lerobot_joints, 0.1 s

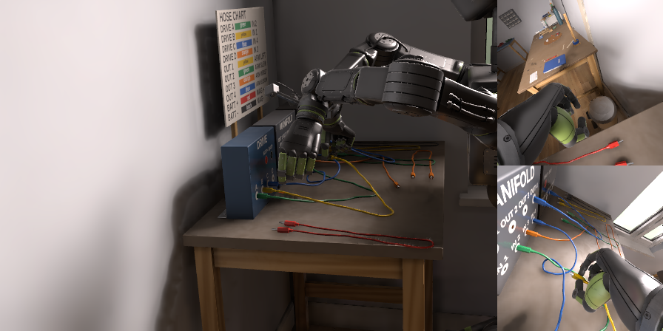R joints 114 1 -115 82 -69 107 1, 454 -51 76, 14 -1 -99, -31 -95 -4, 0, tips 18 36 106, 20 57 108, 7 45 63, -10 43 56, -22 42 51. L joints 128 55 -121 111 -103 104 -39, 469 366 138, 24 0 -97, 0 -100 0, 9, tips 17 -30 107, 18 -64 108, 6 -43 74, -10 -40 66, -21 -40 60. Torso joints 256. Base. Camera 136 1535 504, 32 -91 -26, -95 -31 -7
{"right_j1.pos": 113.8, "right_j2.pos": 0.9, "right_j3.pos": -114.8, "right_j4.pos": 81.5, "right_j5.pos": -68.7, "right_j6.pos": 106.5, "right_j7.pos": 1.4, "right_grip.pos": 0, "right_thumb_x.pos": 18.2, "right_thumb_y.pos": 35.6, "right_thumb_z.pos": 105.9, "right_index_x.pos": 19.8, "right_index_y.pos": 57.1, "right_index_z.pos": 107.9, "right_middle_x.pos": 6.7, "right_middle_y.pos": 44.6, "right_middle_z.pos": 63.1, "right_ring_x.pos": -9.9, "right_ring_y.pos": 43.2, "right_ring_z.pos": 55.7, "right_little_x.pos": -21.8, "right_little_y.pos": 41.7, "right_little_z.pos": 50.6, "left_j1.pos": 128.4, "left_j2.pos": 54.7, "left_j3.pos": -121.3, "left_j4.pos": 110.8, "left_j5.pos": -103.3, "left_j6.pos": 104.5, "left_j7.pos": -38.8, "left_grip.pos": 9, "left_thumb_x.pos": 17.2, "left_thumb_y.pos": -30.0, "left_thumb_z.pos": 106.9, "left_index_x.pos": 17.5, "left_index_y.pos": -64.4, "left_index_z.pos": 107.9, "left_middle_x.pos": 6.5, "left_middle_y.pos": -43.3, "left_middle_z.pos": 73.9, "left_ring_x.pos": -9.9, "left_ring_y.pos": -40.2, "left_ring_z.pos": 65.8, "left_little_x.pos": -21.4, "left_little_y.pos": -39.5, "left_little_z.pos": 59.7, "t1.pos": 256.3, "forward.pos": 0.0, "left.pos": 0.0, "turn_left.pos": 0.0}

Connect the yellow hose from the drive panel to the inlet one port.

{"right_j1.pos": 112.2, "right_j2.pos": 1.7, "right_j3.pos": -116.3, "right_j4.pos": 81.0, "right_j5.pos": -77.4, "right_j6.pos": 102.4, "right_j7.pos": -11.0, "right_grip.pos": 1, "right_thumb_x.pos": 19.8, "right_thumb_y.pos": 49.4, "right_thumb_z.pos": 98.3, "right_index_x.pos": 21.2, "right_index_y.pos": 43.3, "right_index_z.pos": 99.0, "right_middle_x.pos": 6.7, "right_middle_y.pos": 44.7, "right_middle_z.pos": 63.0, "right_ring_x.pos": -10.0, "right_ring_y.pos": 43.5, "right_ring_z.pos": 55.6, "right_little_x.pos": -21.4, "right_little_y.pos": 41.7, "right_little_z.pos": 50.5, "left_j1.pos": 128.4, "left_j2.pos": 54.7, "left_j3.pos": -121.3, "left_j4.pos": 110.7, "left_j5.pos": -103.3, "left_j6.pos": 104.5, "left_j7.pos": -38.8, "left_grip.pos": 9, "left_thumb_x.pos": 17.3, "left_thumb_y.pos": -30.0, "left_thumb_z.pos": 106.9, "left_index_x.pos": 17.3, "left_index_y.pos": -64.1, "left_index_z.pos": 107.8, "left_middle_x.pos": 6.5, "left_middle_y.pos": -43.4, "left_middle_z.pos": 74.2, "left_ring_x.pos": -9.9, "left_ring_y.pos": -40.2, "left_ring_z.pos": 65.4, "left_little_x.pos": -21.2, "left_little_y.pos": -39.5, "left_little_z.pos": 59.8, "t1.pos": 256.0, "forward.pos": 0.1, "left.pos": 0.0, "turn_left.pos": 0.0}
